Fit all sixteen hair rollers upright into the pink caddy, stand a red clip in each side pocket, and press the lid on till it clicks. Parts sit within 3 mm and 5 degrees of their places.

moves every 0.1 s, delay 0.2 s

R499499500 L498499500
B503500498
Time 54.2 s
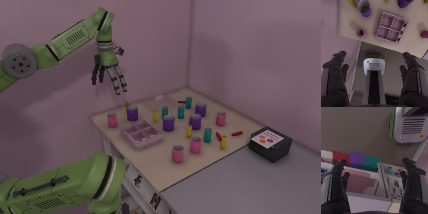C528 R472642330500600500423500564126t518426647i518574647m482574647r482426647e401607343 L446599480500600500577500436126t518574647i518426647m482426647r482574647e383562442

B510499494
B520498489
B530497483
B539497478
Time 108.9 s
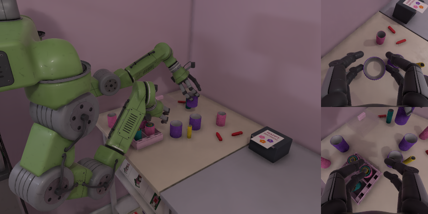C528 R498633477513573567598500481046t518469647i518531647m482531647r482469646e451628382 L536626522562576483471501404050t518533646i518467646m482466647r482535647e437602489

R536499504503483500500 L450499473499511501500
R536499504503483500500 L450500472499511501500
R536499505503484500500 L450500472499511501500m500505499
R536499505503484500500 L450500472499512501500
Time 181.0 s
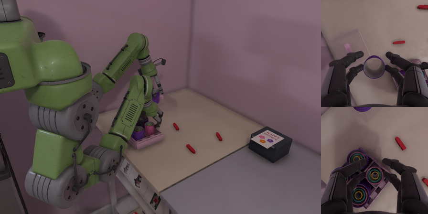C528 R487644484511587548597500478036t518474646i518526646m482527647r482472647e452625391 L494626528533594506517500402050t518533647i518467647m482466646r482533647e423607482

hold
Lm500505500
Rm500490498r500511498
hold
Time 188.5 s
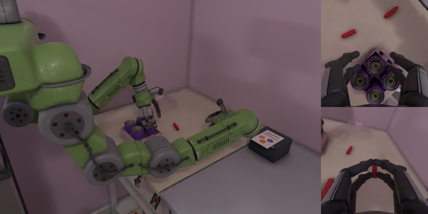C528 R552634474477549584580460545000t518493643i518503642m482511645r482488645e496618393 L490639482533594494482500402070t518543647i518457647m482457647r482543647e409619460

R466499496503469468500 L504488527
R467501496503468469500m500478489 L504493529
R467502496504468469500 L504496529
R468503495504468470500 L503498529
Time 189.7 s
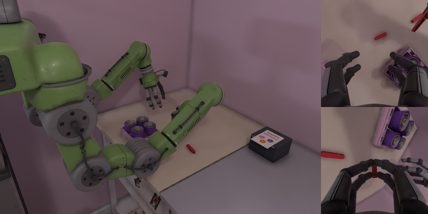C528 R515636469465579551421446529000t518493643i518503642m482512645r482488645e481623398 L496633513533594493482499402070t518543647i518457647m482457647r482543647e420610476

R474500499505463476500 L499499502
R474500499504463477500
R475500500504464478500
R477499501503467481500 L500499500
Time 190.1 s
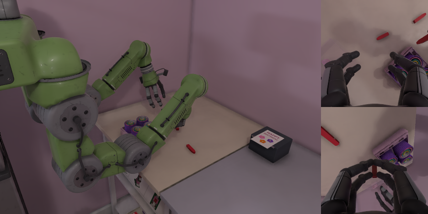C528 R505637468471587540405477479000t518493643i518503642m482512645r482488645e473620398 L496633514533594494482500402070t518543647i518457647m482457647r482543647e421612477

R481500501502473484500
R487503501501483490500
R494505500501492496500
R498504499500497499500
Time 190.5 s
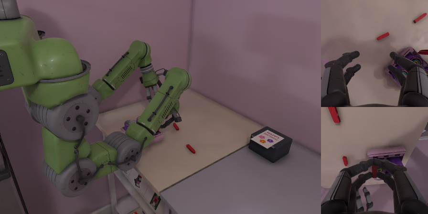C528 R497638469477592532418500443000t518493643i518503642m482512645r482488645e468618398 L496633514533594494482500402070t518543647i518457647m482457647r482543647e421612478

hold
hold
hold
R499504500500500501500
R499509501
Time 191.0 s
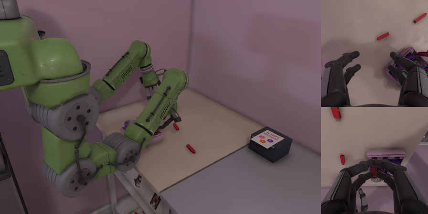C528 R497638469477592532419500442000t518493643i518503642m482512645r482488645e467619398 L496633514533594494482500402070t518543647i518457647m482457647r482543647e421612477

R499509501499500501500e500502500 Le501501501
R499506500e499499500
R500502497e499499499
R501502496
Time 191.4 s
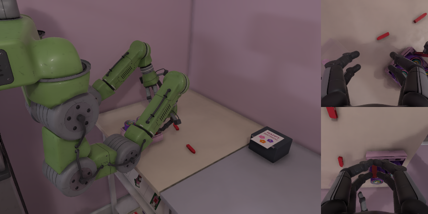C528 R497641470476592531419498442000t518493643i518503642m482512645r482488645e467619398 L496633514533594494482500402070t518543647i518457647m482457647r482543647e422612478

R502501497
R501504498
R499508499
R498514500
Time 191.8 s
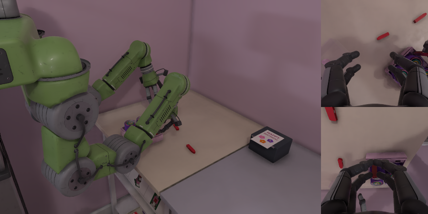C528 R497643469476592531419498442000t518493643i518503642m482512645r482488645e467620398 L496633514533594494482500402070t518543647i518457647m482457647r482543647e422612478

R498516500
R499514500
R499508500
hold
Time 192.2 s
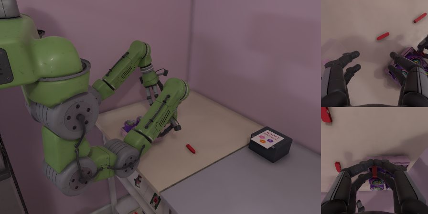C528 R497649469476592531419498442000t518493643i518503642m482512645r482488645e466625397 L496633514533594494482500402070t518543647i518457647m482457647r482543647e422612478

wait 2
Rt500508496i500490494m500480490r500520490
Rt500500499i500500499m500491496r500510496
Rt500492502i500511503m500503500r500498500
Rt500489503i500515504m500507501r500493501
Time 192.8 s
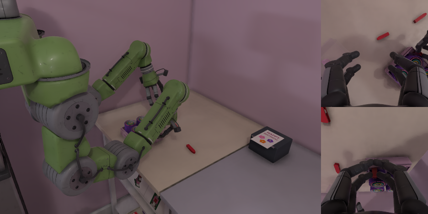C528 R497649469476592531419499442000t518492643i518504642m482512645r482488645e466625397 L496633514533594494482500402070t518543647i518457647m482457647r482543647e422612478

Ri500513504m500507502r500492502
hold
Rm500502501r500498501
hold
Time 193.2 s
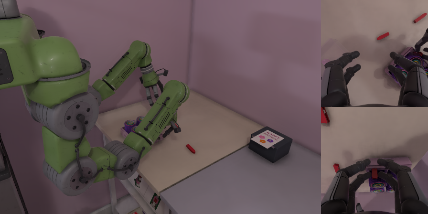C528 R497650469476592531419498442019t518482646i518517646m482519646r482481646e466625397 L496633514533594494482500402070t518543647i518457647m482457647r482543647e422612478

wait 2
R500498500
R500492500m500499500
R499485499
R499486499
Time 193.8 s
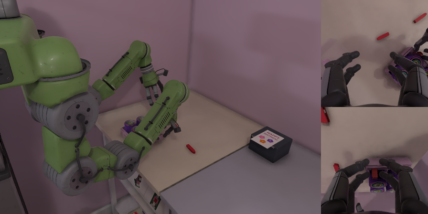C528 R497649469476592531419498442021t518481646i518518646m482520647r482481647e467625397 L496633514533594494482500402070t518543647i518457647m482457647r482543647e422612478

R499490499
R500495499e500491499 Le501501501
hold
R499499499
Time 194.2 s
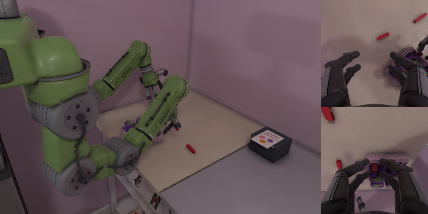C528 R497644469476592531419499442021t518481646i518518646m482519647r482481647e467621397 L496633514533594494482500402070t518543647i518457647m482457647r482543647e422612478

hold
hold
R500495499 L499495499
R500488499e501489501 L499488499e500488500
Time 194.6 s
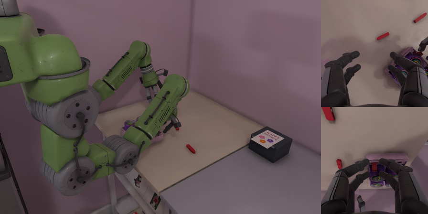C528 R497644469476592531419498442021t518481646i518518646m482519647r482481647e466620397 L496633514533594494482500402070t518543647i518457647m482457647r482543647e422612478

R500480499e501480500 L499480499e500480500
R499474499e500474500 L499474499e501474500
R499471499e501472501 L499471499e501472501
R499469500e501471501 L499468499e502471501
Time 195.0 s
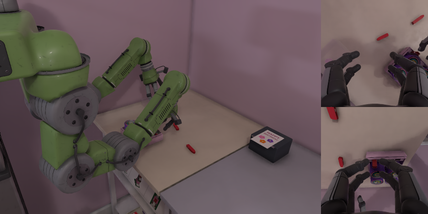C528 R497638469476592531419498442021t518481646i518518646m482519647r482481647e466613397 L496627514533594494482500402070t518543647i518457647m482457647r482543647e422605478

R499471500e501473501 L500471499e502473501
R499476499e501476500 L500476499e501476500
R500477499e501477500 L499477499e501477500
R500476499e501477500 L499476499e501477500
